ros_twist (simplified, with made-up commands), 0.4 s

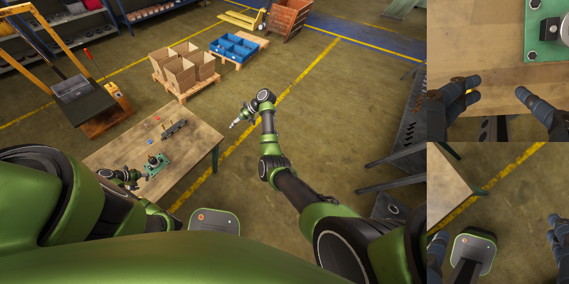R 663 -94 211, 12 5 -99, 38 -92 0, 126, tips 0 -75 146, 12 74 147, -12 74 147. L 255 453 84, 1 0 -100, 72 -69 1, 45, tips 0 32 145, 12 -30 147, -12 -30 146. Camera 100 10 919, 50 7 -86, 14 -99 0

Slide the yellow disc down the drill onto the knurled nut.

right_twist: {linear: {x: 0.000, y: -0.001, z: 0.000}, angular: {x: 0.00, y: 0.00, z: 0.00}}
right_gripper: {position: 0.126}
right_thumb: {thumb_x: 0.000, thumb_y: 0.000, thumb_z: 0.000}
right_index: {index_x: 0.000, index_y: 0.000, index_z: 0.000}
right_middle: {middle_x: 0.000, middle_y: 0.000, middle_z: 0.000}
left_twist: {linear: {x: -0.150, y: 0.022, z: -0.050}, angular: {x: 0.01, y: 0.01, z: 0.50}}
left_gripper: {position: 0.045}
left_thumb: {thumb_x: 0.000, thumb_y: 0.000, thumb_z: 0.000}
left_index: {index_x: 0.000, index_y: 0.000, index_z: 0.000}
left_middle: {middle_x: 0.000, middle_y: 0.000, middle_z: 0.000}
